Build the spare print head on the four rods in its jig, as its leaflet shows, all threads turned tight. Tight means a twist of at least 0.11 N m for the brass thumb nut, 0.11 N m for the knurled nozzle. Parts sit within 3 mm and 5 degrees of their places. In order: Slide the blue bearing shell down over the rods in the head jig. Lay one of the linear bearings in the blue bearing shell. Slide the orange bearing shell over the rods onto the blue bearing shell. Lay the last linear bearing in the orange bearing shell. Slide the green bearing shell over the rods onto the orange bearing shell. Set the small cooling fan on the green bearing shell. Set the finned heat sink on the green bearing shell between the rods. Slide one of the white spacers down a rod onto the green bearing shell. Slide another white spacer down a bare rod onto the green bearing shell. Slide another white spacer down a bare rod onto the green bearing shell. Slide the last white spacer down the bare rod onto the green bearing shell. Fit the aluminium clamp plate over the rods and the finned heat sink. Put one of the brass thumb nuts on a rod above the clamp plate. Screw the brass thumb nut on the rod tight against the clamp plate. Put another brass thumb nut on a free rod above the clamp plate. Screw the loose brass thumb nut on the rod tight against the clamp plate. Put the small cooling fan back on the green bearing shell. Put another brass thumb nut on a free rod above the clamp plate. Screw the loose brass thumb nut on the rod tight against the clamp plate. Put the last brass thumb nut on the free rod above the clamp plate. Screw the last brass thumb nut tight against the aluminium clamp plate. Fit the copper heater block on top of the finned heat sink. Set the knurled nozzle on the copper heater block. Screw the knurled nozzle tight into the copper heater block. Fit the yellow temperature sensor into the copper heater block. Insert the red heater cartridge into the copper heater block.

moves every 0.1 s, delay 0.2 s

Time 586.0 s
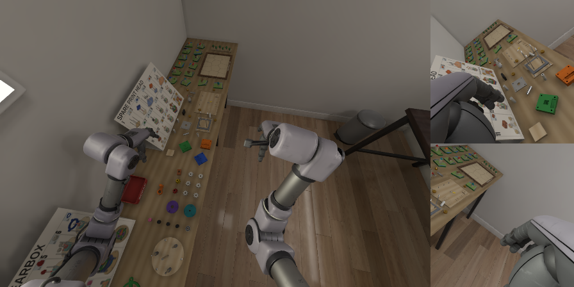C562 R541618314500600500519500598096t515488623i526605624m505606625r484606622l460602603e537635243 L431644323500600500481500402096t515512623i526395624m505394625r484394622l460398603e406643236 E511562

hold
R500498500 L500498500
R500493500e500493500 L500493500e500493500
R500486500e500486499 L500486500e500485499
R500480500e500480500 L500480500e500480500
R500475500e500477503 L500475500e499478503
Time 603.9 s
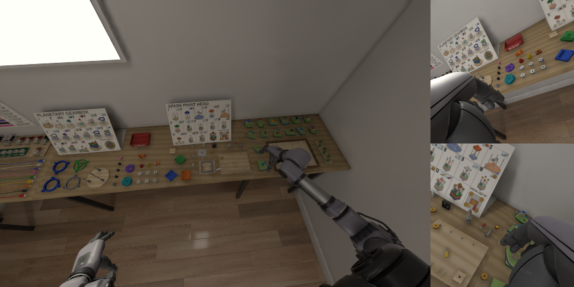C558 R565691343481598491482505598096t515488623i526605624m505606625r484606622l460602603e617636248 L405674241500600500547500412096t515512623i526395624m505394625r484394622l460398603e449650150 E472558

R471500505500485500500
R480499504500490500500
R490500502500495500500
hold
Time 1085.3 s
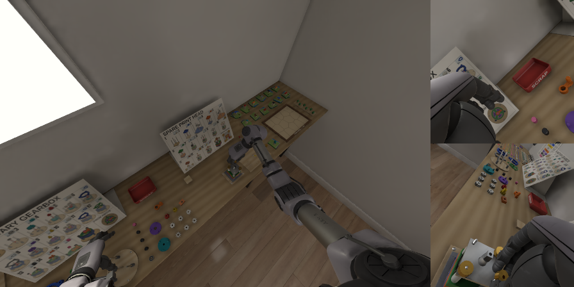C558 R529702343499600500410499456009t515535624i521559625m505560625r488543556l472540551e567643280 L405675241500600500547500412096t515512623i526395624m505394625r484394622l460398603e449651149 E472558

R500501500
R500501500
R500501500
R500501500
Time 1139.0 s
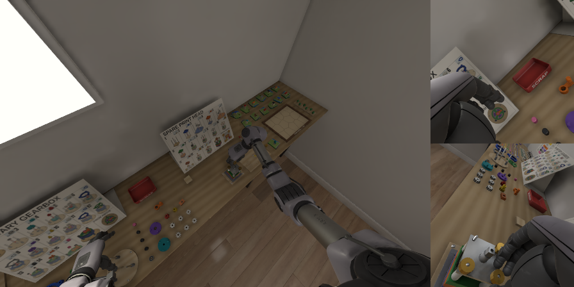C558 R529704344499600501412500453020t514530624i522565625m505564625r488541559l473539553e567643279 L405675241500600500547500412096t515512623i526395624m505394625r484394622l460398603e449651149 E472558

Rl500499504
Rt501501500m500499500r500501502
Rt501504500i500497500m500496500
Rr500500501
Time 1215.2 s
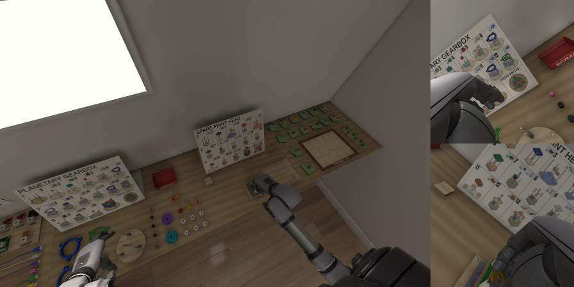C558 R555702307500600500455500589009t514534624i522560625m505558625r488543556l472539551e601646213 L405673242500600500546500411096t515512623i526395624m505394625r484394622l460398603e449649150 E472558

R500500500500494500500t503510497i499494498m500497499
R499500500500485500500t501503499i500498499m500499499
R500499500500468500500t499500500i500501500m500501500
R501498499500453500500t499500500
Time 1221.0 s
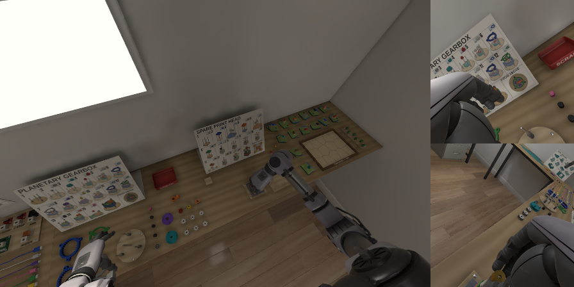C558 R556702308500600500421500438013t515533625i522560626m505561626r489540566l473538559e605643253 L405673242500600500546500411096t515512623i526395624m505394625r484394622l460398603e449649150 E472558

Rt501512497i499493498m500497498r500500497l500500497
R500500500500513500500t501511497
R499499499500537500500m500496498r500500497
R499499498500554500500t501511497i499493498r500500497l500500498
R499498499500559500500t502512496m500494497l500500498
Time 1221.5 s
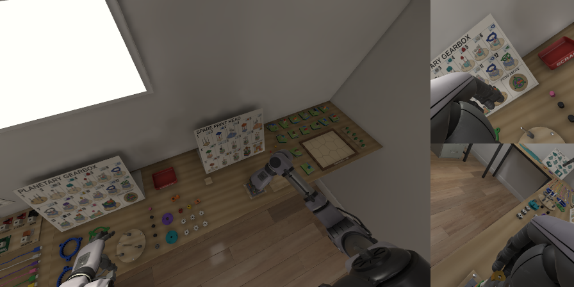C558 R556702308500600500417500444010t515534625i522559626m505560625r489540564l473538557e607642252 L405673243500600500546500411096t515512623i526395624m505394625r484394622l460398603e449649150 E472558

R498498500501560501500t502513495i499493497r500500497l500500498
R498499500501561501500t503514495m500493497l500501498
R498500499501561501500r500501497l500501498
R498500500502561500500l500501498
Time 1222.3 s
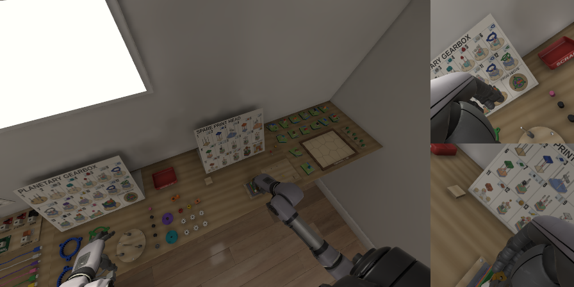C558 R555702307499600499451500587009t515535624i521558625m505560625r488541557l473539552e603645214 L405673242500600500547500411096t515512623i526395624m505394625r484394622l460398603e449649151 E472558

hold
Rt502510497i500495499m500495498r500501500
R500500500500495500500t501503499i500498499m500498499r500501500
R500500500500486500500t500499500i500500499m500501500r500499500
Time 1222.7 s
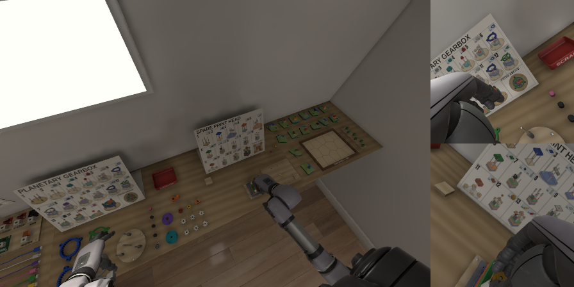C558 R555702307500600500455500590009t515535624i521558625m505560625r488542556l472540551e601646213 L405673242500600500546500411096t515512623i526395624m505394625r484394622l460398603e449649150 E472558

R502498501500469500500i500501500r500499500
R502497500499452500500m500501500
R502497501499445500500t499499500i500501500m500501500
R500498501499443501500t499497500i500503500m500503500
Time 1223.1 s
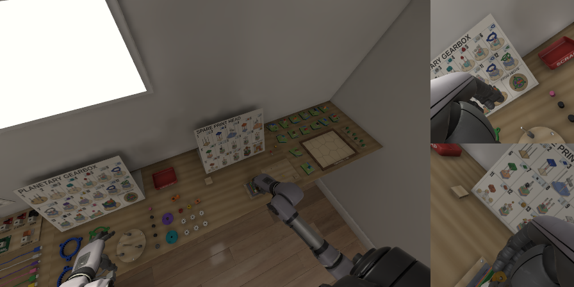C558 R555702307500600500436500577012t516533624i522559625m505561625r488542556l472540551e609642218 L405673242500600500546500411096t515512623i526395624m505394625r484394622l460398603e449649150 E472558

R500499501499443501500t500496500i500504500m500504500
R500499501499443501500i500503500m500502500
R500500501499442501500i500502500r500499502l500499502
R501502501499447501500r500499505l500499504
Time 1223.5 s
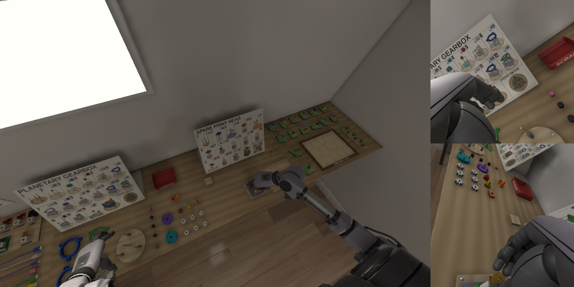C558 R556702307501600500401501516017t515531624i522562625m505564625r488542556l472540551e620635240 L405673242500600500546500411096t515512623i526395624m505394625r484394622l460398603e449649150 E472558

R500502501499466501500i500501500r500499505l500499505
R500500500499487500500r500499506l500499505
Rr500499505l500499504
R500500500499500499500r500500504l500499503
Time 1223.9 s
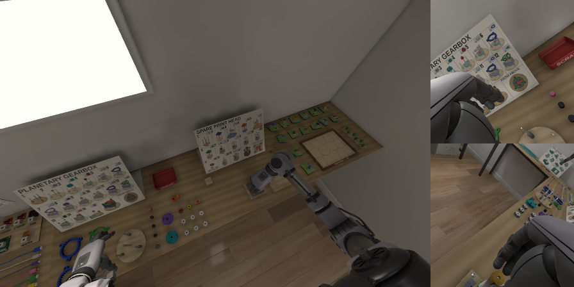C558 R556702308499600501420500440021t515529624i522564625m505565625r489541560l473539555e606643252 L405673243500600500547500411096t515512623i526395624m505394625r484394622l460398603e449649151 E472558

hold
Rl500500501
Rt500501500i500498500m500498500r500500501
Rt500505500i500495500m500495500
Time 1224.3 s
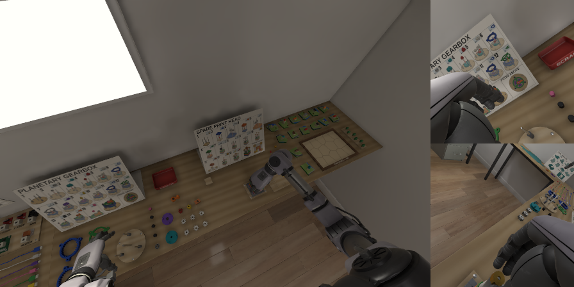C558 R556702308500600500422500438021t515529624i522565625m505565625r489540565l473537559e605643253 L405673242500600500546500411096t515512623i526395624m505394625r484394622l460398603e449649150 E472558

Rm500495500
Rt500504500i499495500m500495500
Rt500499500i499495500m500495500
Rt500501500i500499500m500499500
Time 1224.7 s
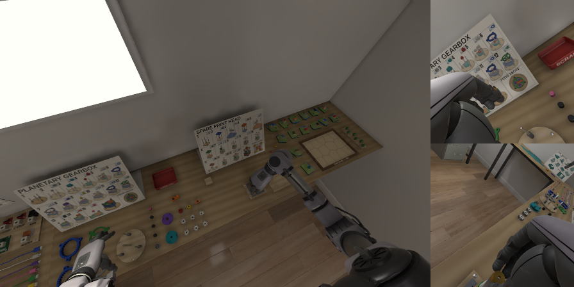C558 R556702308500600500422500438013t515532625i522560625m505560625r489540566l473537559e605643253 L405673242500600500546500411096t515512623i526395624m505394625r484394622l460398603e449649150 E472558

Rt501507498i500498499m500498499r500500499l500500499
Rt501513496i500496498m500497498r500500497l500500498
R500500500500504500500t501515495i499493497m500494497l500500497
R499500499500525500500r500500497
R499500498501547500500m500494497r500500497l500500498
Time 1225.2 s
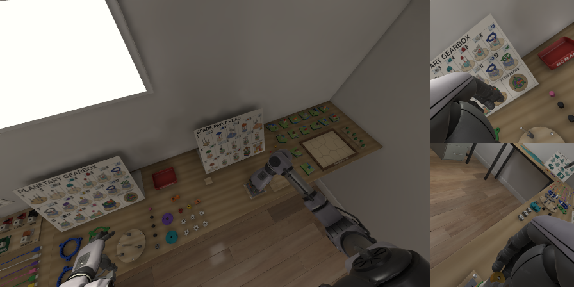C558 R556702308500600500422500438011t515533624i522559626m505558625r489540565l473538558e605643253 L405673242500600500546500411096t515512623i526395624m505394625r484394622l460398603e449649150 E472558

R500499498501558500500i499492498r500500497l500500498
R499498499500560500500r500500497l500500498
R499499499500561501500
R499499499501562501500t503513496r500501497l500501498
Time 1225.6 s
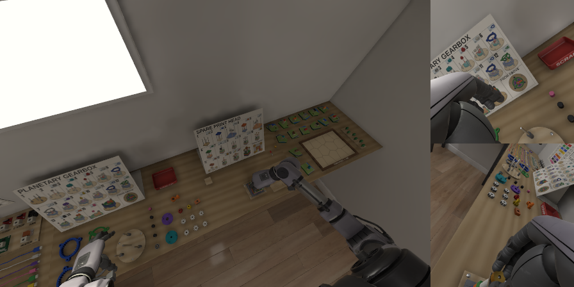C558 R556702308501600500401501490010t514534624i522559625m505558625r489540561l473538555e617637244 L405673242500600500546500411096t515512623i526395624m505394625r484394622l460398603e449649150 E472558

R499500500502561500500
R498501500502557500500
R498500500502536500500m500495498r500501499l500501498
R500500500501514499500
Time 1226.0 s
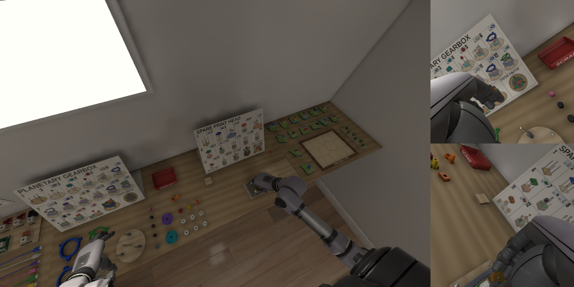C558 R556702307500600499430501571010t515534624i521559626m505558625r488541557l473538553e612641221 L405673242500600500546500411096t515512623i526395624m505394625r484394622l460398603e449649150 E472558

hold
hold
hold
R499500500500494500500t501507499i500496499m500497499
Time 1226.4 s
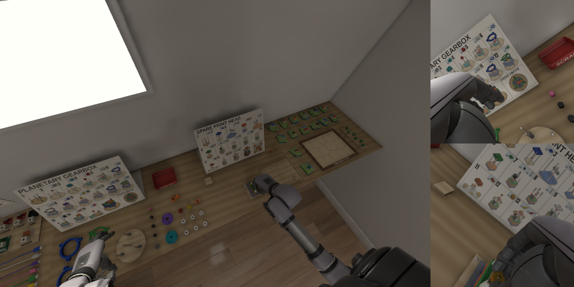C558 R556702307500600500455500590010t515534624i521559626m505558625r488542557l472539551e601645213 L405673243500600500546500411096t515512623i526395624m505394625r484394622l460398603e449649150 E472558

R499500499500486500500t500499500i500499500m500499500
R501499500500469500500i500501500m500501500
R501498499499453500500
R502498500499445500500t500500499i500501500m500502500
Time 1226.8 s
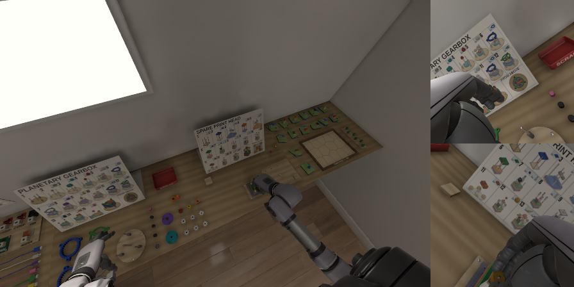C558 R555702307500600500447500585011t515533624i522560626m505558625r488542557l472539551e604644215 L405673242500600500546500411096t515512623i526395624m505394625r484394622l460398603e449649150 E472558

R501498501499443501500t500499500i500501500
R500498501499442501500t500496500i500504500m500504500
R500498501499442501500m500504499
R500501501499443501500t500498500
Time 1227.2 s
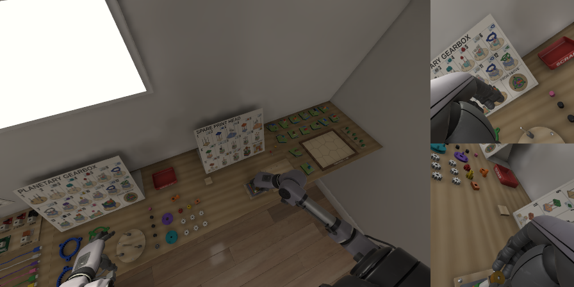C558 R556702307501600500404501526014t515532624i522561626m505560625r488542557l472539551e620636235 L405673242500600500546500411096t515512623i526395624m505394625r484394622l460398603e449649150 E472558

R501502502499446501500i500502499m500502500r500499504l500499504
R500501501499466501500i500501499r500498506
Rr500498506l500499505
R502500499499498499500r500499505l500499505
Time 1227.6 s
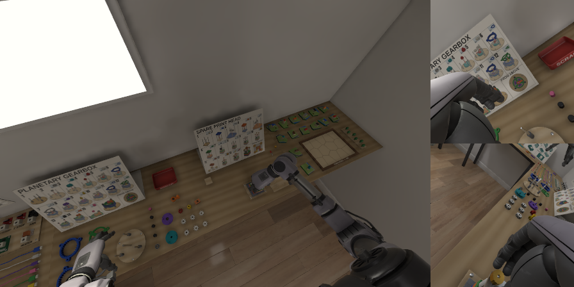C558 R556702308500600501415500448021t515528624i522565626m505564624r488542558l473539552e609641251 L405673243500600500547500411096t515512623i526395624m505394625r484394622l460398603e449649150 E472558

R500500500
Rr500500502
Rt500501500i500499500m500499500l500500501
Rt500504500i500496500m500496500
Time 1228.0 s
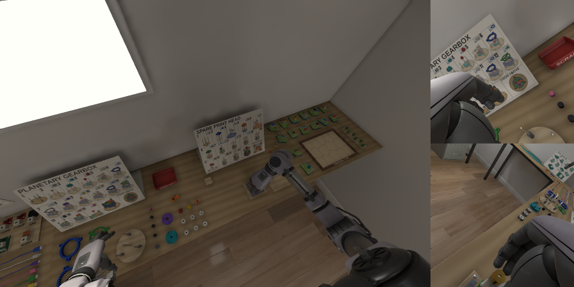C558 R556702308500600500422500438022t515528624i522566625m505565625r489540565l473537559e605643253 L405673242500600500546500411096t515512623i526395624m505394625r484394622l460398603e449649150 E472558

hold
Rt500504500i500496500m500496500
Rt500503500i500495500m500496500
Rt500503500i500501500m500496500
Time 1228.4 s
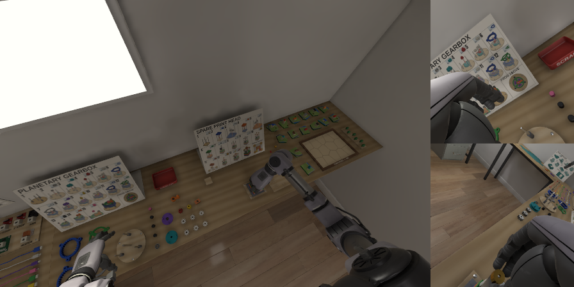C558 R556702308500600500421500438016t515531624i522563625m505562625r489540566l473537559e605643253 L405673242500600500546500411096t515512623i526395624m505394625r484394622l460398603e449649150 E472558

Rt501500500i500499500m500500499
Rt501505499i500497499m500499499l500500499
Rt501510497i499494498m500496498r500500497l500500497
Rt500508497
R500500500500504500500t500508498m500495499r500500497l500500497
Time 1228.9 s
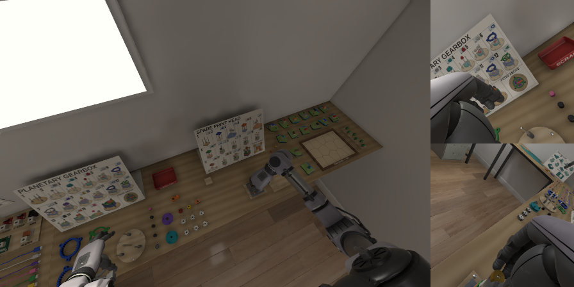C558 R556702308500600500421500438013t515533624i522561626m505560625r489540566l473537559e605643253 L405673242500600500546500411096t515512623i526395624m505394625r484394622l460398603e449649150 E472558

R500500499500524500500r500500497
R499499499500547499500t501509498l500500498
R499499498500559499500t502510497i500495499m500496498r500500497l500500498
R498499499501561501500t502511496i500494498m500495497r500501497l500501498
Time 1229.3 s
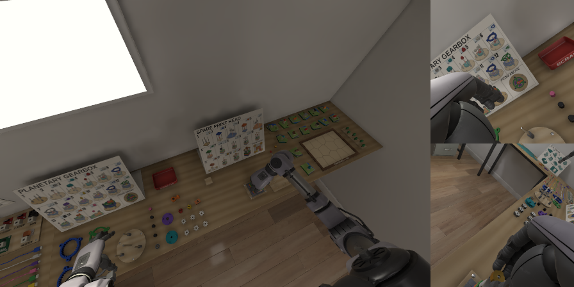C558 R556702308500600500413500450010t515534624i522560625m505558625r489540562l473537556e609641251 L405673243500600500546500411096t515512623i526395624m505394625r484394622l460398603e449649150 E472558

R498499499501561501500t503512496i499493498l500501498
R498499499501559501500r500501498l500501498
R498500500502560500500r500501498
R499501500502558500500
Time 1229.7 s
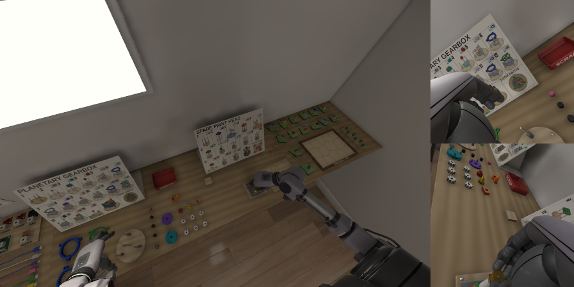C558 R556702307501600499406501535010t514535624i522560625m505558625r488541558l473538553e619636234 L405673242500600500546500411096t515512623i526395624m505394625r484394622l460398603e449649150 E472558

R498500500502537500500r500501499l500501499
R499500500501514500500
hold
hold
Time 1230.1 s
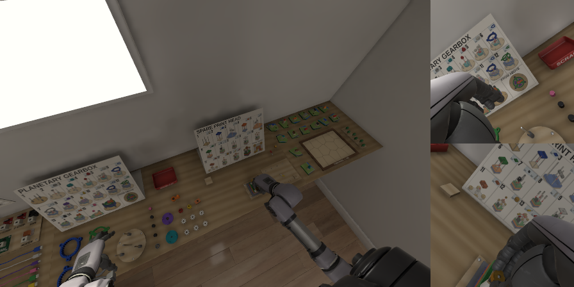C558 R557703302499600500454500589009t514535624i522560625m505558624r488542556l473539552e604645208 L407674237500600500546500411096t515512623i526395624m505394625r484394622l460398603e451650145 E472558

hold
R499500500500494500500t501506498i500497499m500498499
R499500500500486500500t500501500i500499500m500499500
R501499500500469500500t500499500i500501500m500501500
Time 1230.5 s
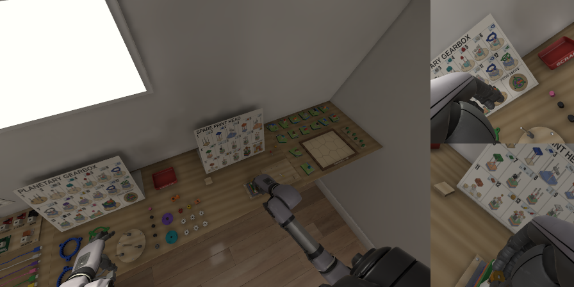C558 R555703307500600500456500590009t514535624i522560625m505558624r488542556l472540551e601645213 L405673242500600500546500411096t515512623i526395624m505394625r484394622l460398603e449649150 E472558

R501498500500452500500m500501500
R502498500500445500500t500499500i500501500m500501500
R501498501499444500500i500501500m500501500
R500498501499443500500t500497500i500503500m500503500
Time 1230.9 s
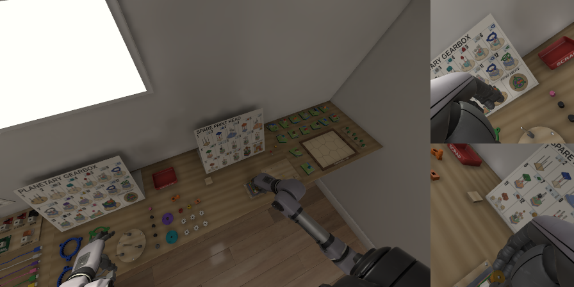C558 R555702307500600500422500562013t514532624i522561625m505560625r488542556l472540551e614640224 L405673242500600500546500411096t515512623i526395624m505394625r484394622l460398603e449649150 E472558

R500498501499443501500m500503500
R501501501499442501500m500503500r500499502l500499502
R502502501499447501500i500501500m500502500r500499505l500499504
R500502500498466500500r500499506l500499505
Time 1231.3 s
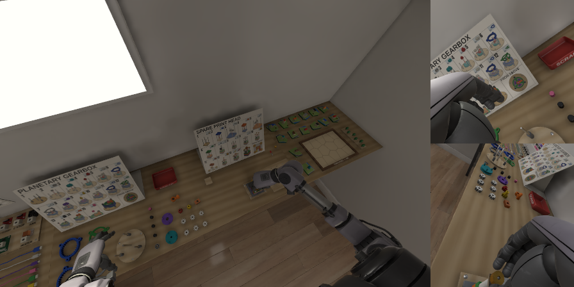C558 R556702307501600501401501484018t514530624i522564625m505562625r488542556l472540551e617637245 L405673242500600500546500411096t515512623i526395624m505394625r484394622l460398603e449649150 E472558

R500500500499487499500m500501500r500499506l500499505
R501500500r500499505l500499504
hold
Rt501501500i500499500m500499500r500500502l500500502
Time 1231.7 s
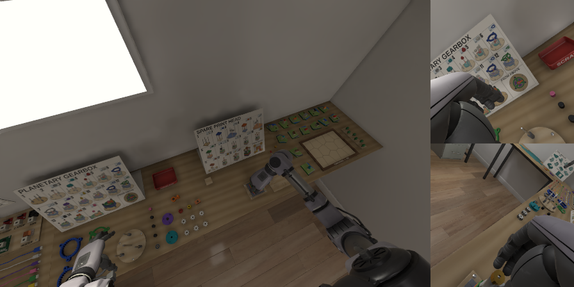C558 R556702308500600500421500438020t514529624i522565625m505564625r489541562l473538556e605643253 L405673242500600500546500411096t515512623i526395624m505394625r484394622l460398603e449649150 E472558

Rt501505500i500495500m500496500
hold
Rt500504500i500495500m500496500
Rt500504500i500500499m500496500
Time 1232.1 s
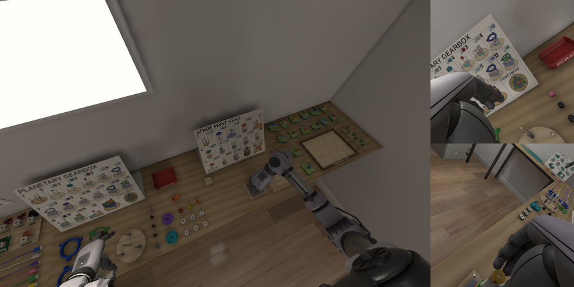C558 R556702308500600500422500438017t515531624i522563625m505563625r489540566l473538560e605643253 L405673242500600500546500411096t515512623i526395624m505394625r484394622l460398603e449649150 E472558

Rt500499500m500498500
Rt500504499i500496499m500499499l500500499
Rt501509497i499493499m500497498r500500497l500500497
R500500500500504500500t500506498i500495499m500498499
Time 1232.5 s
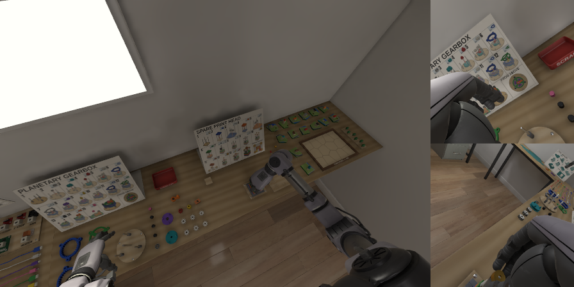C558 R556702308500600500421500438013t515533625i522562625m505560626r489540566l473538560e605643253 L405673242500600500546500411096t515512623i526395624m505394625r484394622l460398603e449649150 E472558

R500500500500525500500t500506498m500497499r500500497l500500497
R499500499500547500500t501507498i500495499r500500497
R499499498500557500500t502509497m500496498l500500498
R498499499501559501500t502510497i500494498m500495498r500500497l500500498
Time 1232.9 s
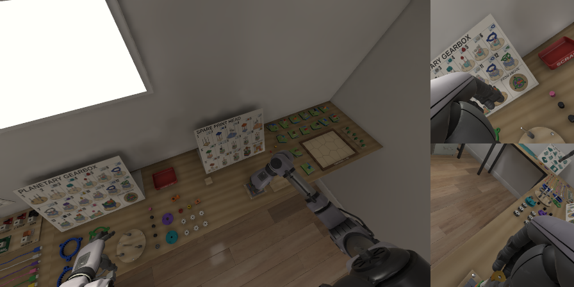C558 R556702308501600500413501451011t515534624i522560625m505560625r489540563l473538557e609641251 L405673243500600500546500411096t515512623i526395624m505394625r484394622l460398603e449649150 E472558

R498499499501562501500t502512497r500501497l500501498
R499499499501561501500t502512496i499493498m500495498l500501498
R498500500501561500500r500501498l500501498
R498501501501556500500r500501498l500501498
